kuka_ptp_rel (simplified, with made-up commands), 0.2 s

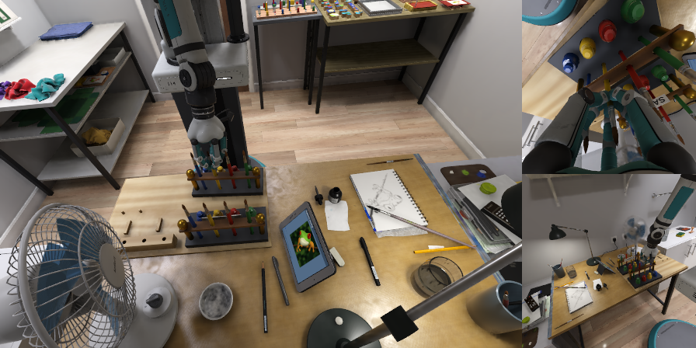R joints -17 15 139 -36 13 55, 458 87 146, 28 -6 -96, 96 -6 28, 5, tips 0 -9 146, 10 -3 148, 7 9 146, -6 9 146, -8 -3 147. Torso joints 699. Base. Camera 964 244 668, -65 -2 -76, 6 100 -7

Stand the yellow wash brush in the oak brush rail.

PTP_REL {A1 0.02, A2 0.81, A3 -0.09, A4 -1.84, A5 -0.57, A6 1.87}
GRIP(10.7)
